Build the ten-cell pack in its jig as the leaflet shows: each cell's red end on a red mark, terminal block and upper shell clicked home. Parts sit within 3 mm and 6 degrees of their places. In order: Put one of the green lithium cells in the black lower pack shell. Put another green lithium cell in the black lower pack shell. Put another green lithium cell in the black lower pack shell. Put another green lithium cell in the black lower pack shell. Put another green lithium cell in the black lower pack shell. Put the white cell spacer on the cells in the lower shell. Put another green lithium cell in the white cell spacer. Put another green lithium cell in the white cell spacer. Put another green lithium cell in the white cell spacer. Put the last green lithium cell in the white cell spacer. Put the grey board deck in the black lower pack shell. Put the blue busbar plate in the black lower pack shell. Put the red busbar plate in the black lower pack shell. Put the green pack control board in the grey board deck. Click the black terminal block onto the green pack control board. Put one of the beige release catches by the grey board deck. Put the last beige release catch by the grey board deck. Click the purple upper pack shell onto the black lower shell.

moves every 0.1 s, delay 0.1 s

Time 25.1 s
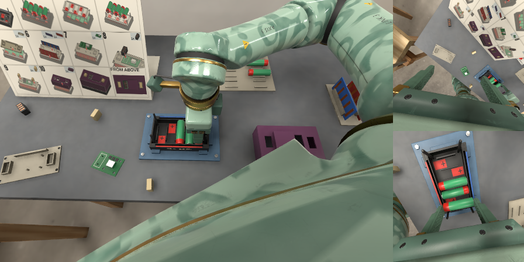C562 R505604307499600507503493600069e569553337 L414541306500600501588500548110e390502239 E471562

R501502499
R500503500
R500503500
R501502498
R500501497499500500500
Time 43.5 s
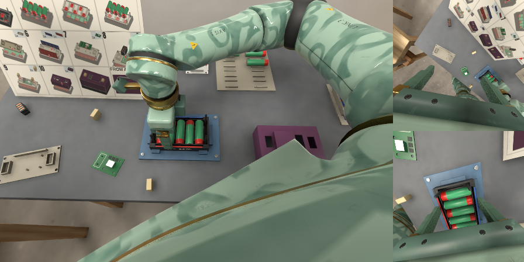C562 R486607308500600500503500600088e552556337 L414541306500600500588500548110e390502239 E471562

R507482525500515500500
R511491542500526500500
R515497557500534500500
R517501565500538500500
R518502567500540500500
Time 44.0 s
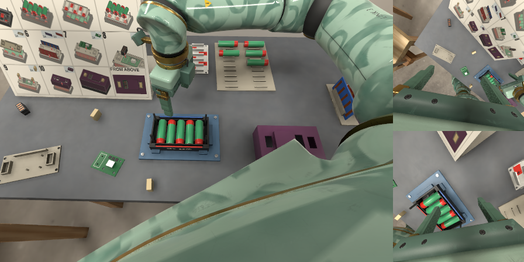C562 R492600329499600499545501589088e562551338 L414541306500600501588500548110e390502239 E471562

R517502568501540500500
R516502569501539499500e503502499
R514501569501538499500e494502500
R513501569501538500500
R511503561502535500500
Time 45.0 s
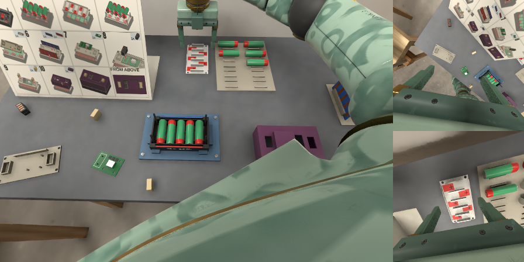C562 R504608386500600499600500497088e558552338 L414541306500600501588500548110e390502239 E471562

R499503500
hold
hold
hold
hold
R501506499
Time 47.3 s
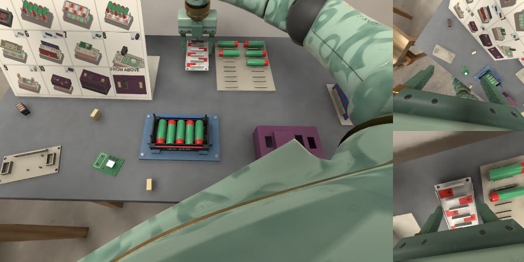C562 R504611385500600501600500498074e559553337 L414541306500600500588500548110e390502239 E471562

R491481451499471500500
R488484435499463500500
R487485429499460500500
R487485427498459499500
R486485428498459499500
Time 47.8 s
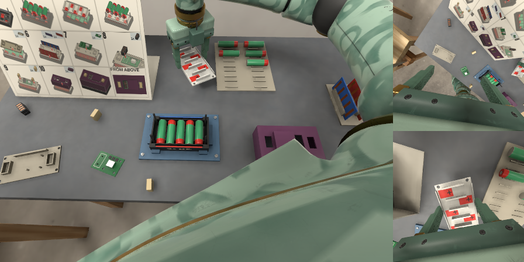C562 R499601358499600502586500552074e569549338 L414541306500600500588500548110e390502239 E471562

R486485428499459500500
R486485427499459500500e480496503
R487486429499460500500
R490493444499467499500
R493501461498475499500
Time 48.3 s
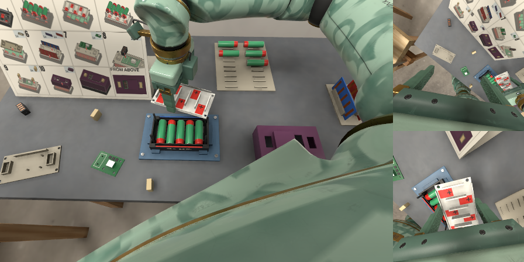C562 R491593319499600502526499597074e561545339 L414541306500600500588500548110e390502239 E471562

R495512477498486500500
R498520488
R499515495
hold
R500500500
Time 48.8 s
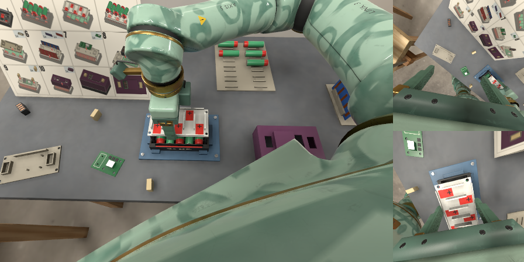C562 R489599307500600500503500600074e554548339 L414541306500600500588500548110e390502239 E471562

hold
hold
R500502500501500500500
R500503500
R500503499
R500505499
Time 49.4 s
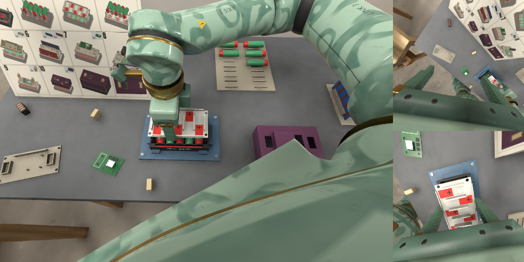C562 R489600308500600501503499600074e554549339 L414541306500600501588500548110e390502239 E471562

R500510499
R501515500
R501518500
R500517500
R500510499
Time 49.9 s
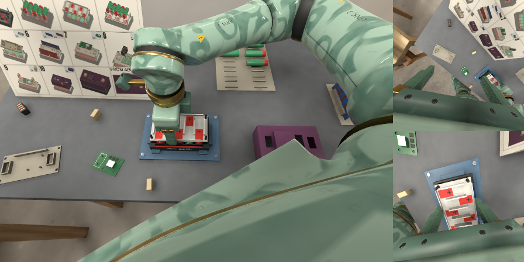C562 R489606308500600501503499600074e555552338 L414541306500600501588500548110e390502239 E471562

hold
hold
hold
hold
R500500500500500500514
R500500500500500500507
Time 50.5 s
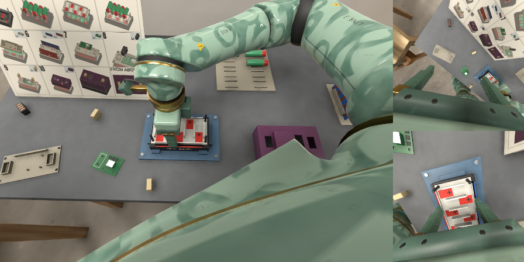C562 R489609307500600501503499600074e555554337 L414541306500600501588500548110e390502239 E471562

hold
hold
R501497499
R501486500
R501475502500501500500
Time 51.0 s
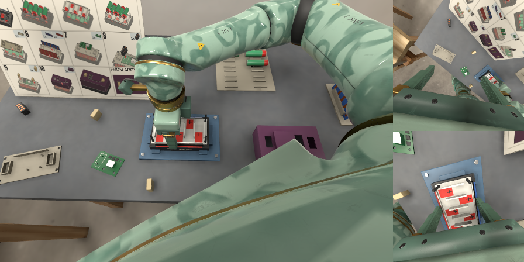C562 R489608307500600501503499600081e555554337 L414541306500600500588500548110e390502239 E471562

R505474510500505500500
R512479521500512500500
R521489538500522500500
R528497553500530500500
R532501558500533500500e542502493
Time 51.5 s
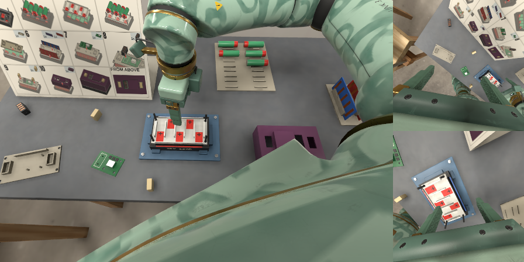C562 R496598321499600501528500596081e564547339 L414541306500600501588500548110e390502239 E471562

R533501559500534499500
R533501560500535499500
R532501560501534500500
R532501561501534500500
R533502560501534499500
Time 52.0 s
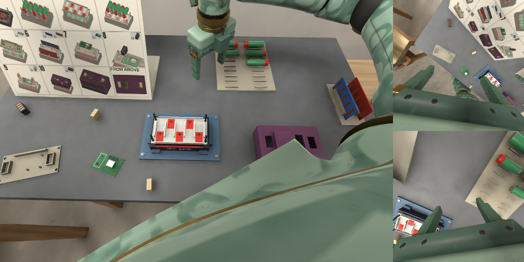C562 R514598353500600500580500560081e583546335 L414541306500600501588500548110e390502239 E471562

R532501560501534499500
R531502558501533500500
R525504546501528500500
R517509532501520499500
R509516518501510499500
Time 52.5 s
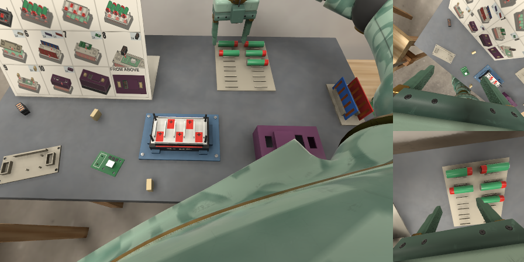C562 R528599381499600499600501509081e584546334 L414541306500600501588500548110e390502239 E471562

R504520509
R501514503
R500505501501500500500
hold
hold
hold
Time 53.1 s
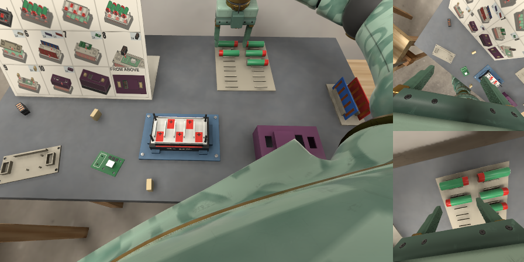C562 R531606386500600500600500500081e582549334 L414541306500600501588500548110e390502239 E471562

R500507499
R500514498
R500517498
R500515499501501500500
R500510499
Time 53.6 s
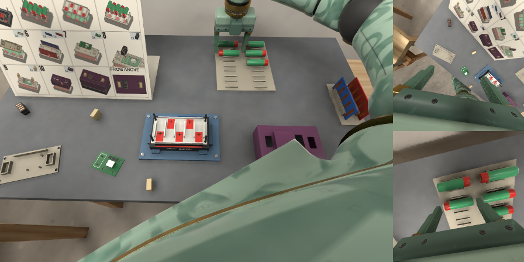C562 R531612386500600500600500499081e581551334 L414541306500600501588500548110e390502239 E471562

hold
hold
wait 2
R501499500500500500481
hold
hold
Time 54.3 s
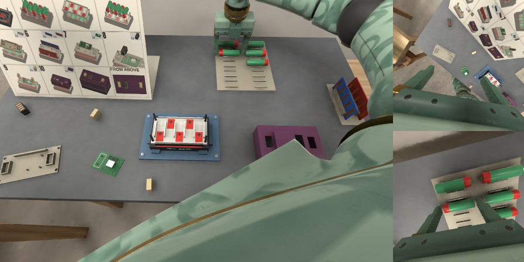C562 R531614386500600501600500499081e581553334 L414541306500600501588500548110e390502239 E471562

R500500499
R500497499
R500486499
R499473497500499500500
R496470489500494500500
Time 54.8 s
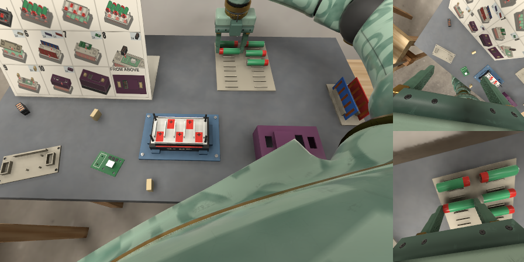C562 R531610385500600501600500499069e582552334 L414541306500600500588500548110e390502239 E471562

R492475477500487500500
R487481458500476499500
R481486442500467498500
R478488434500463498500
R477488433500462499500
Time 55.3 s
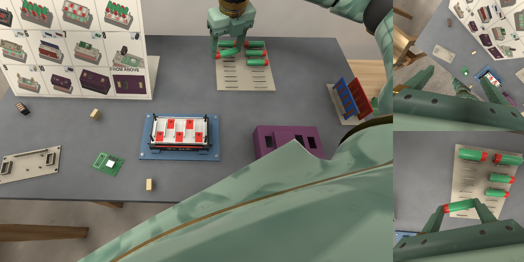C562 R525599368501600503594498533069e588546332 L414541306500600500588500548110e390502239 E471562

R477489433500462499500
R477489432500462499500
R477488432500463498500
R477488432500462498500
R479490438500463499500
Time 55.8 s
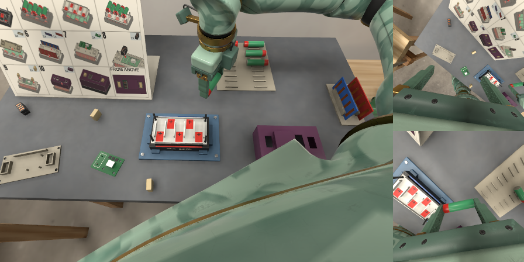C562 R513593332501600506550494586069e584543334 L414541306500600500588500548110e390502239 E471562

R482494447500467499500
R488506462500478499500
R492518476500488500500e481515501
R496524489
R499524496
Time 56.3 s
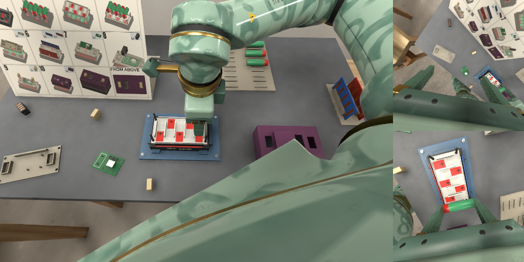C562 R504596307500600508503492600069e568544339 L414541306500600501588500548110e390502239 E471562

R500515498
R500505499500500500500
R500501500
R500500500
hold
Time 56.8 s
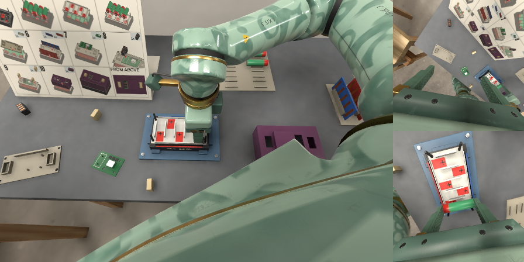C562 R504602307500600508503492600069e568549338 L414541306500600501588500548110e390502239 E471562

hold
R501502500499499500500
R502505500
R502506500
R501504500
R500502499
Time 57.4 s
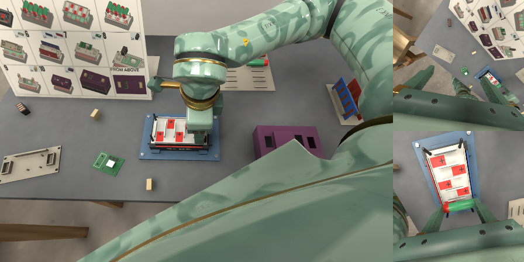C562 R505604307500600507502493600069e568550337 L414541306500600501588500548110e390502239 E471562

R500501497499500500500
R500501498496500500500
R500502500493500500500
R500502501
R500502500
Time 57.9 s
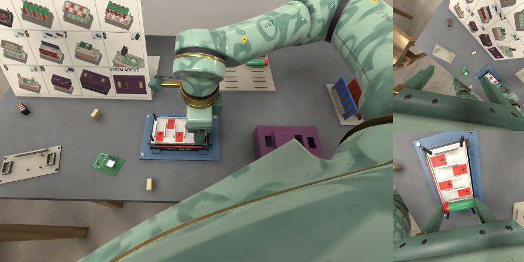C562 R505606307500600500502500600069e570552337 L414541306500600501588500548110e390502239 E471562

hold
hold
hold
R500500500499500500514
R500500500499500500511
hold
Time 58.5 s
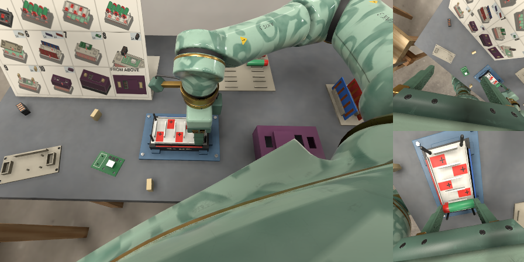C562 R505606307500600500502500600071e571552337 L414541306500600501588500548110e390502239 E471562

hold
R500497500
R501486500
R502476501
R506473507500504500500
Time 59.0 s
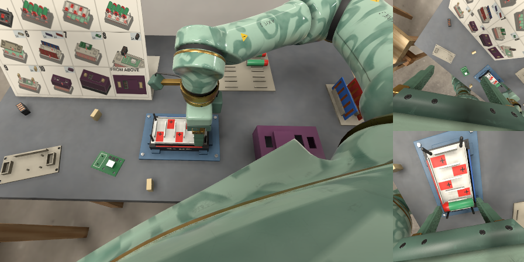C562 R505604307500600499502501600080e571551337 L414541306500600500588500548110e390502239 E471562

R512477516500509500500
R522488530500520500500
R531498543500530500500
R538503550500535499500
R540505553500536499500
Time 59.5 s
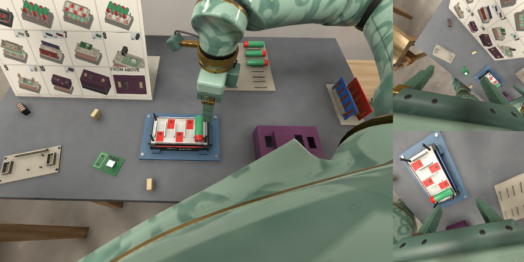C562 R514595320499600499530501595080e585545334 L414541306500600501588500548110e390502239 E471562

R540505554501536499500
R540505554501536499500
R540505554501536499500
R539505554501536499500
R539504555501536499500
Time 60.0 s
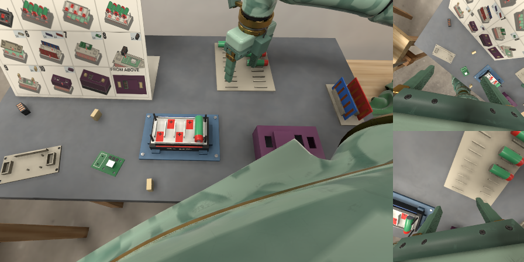C562 R536597349500600499583501555080e603543324 L414541306500600501588500548110e390502239 E471562

R538505552501535499500
R529508540501528500500
R519511525501519500500
R510517513501509499500
R504520507501503499500
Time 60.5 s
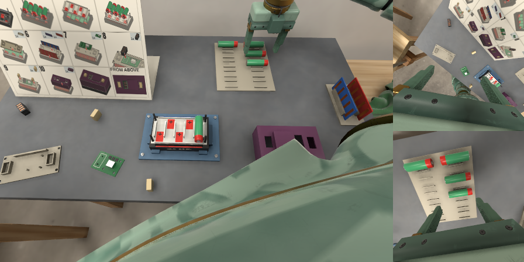C562 R553601373499600499600501502080e605544323 L414541306500600501588500548110e390502239 E471562

R501514503
R500505501
hold
hold
hold
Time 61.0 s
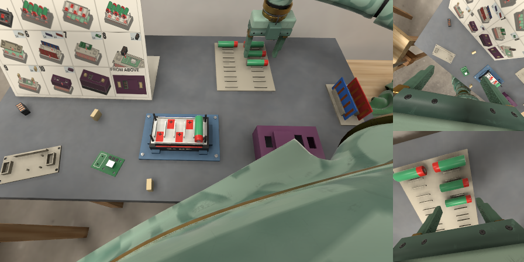C562 R554607375500600500600500499080e604546323 L414541306500600501588500548110e390502239 E471562

R500506499
R500512499
R500515499
R500514499
R500508500
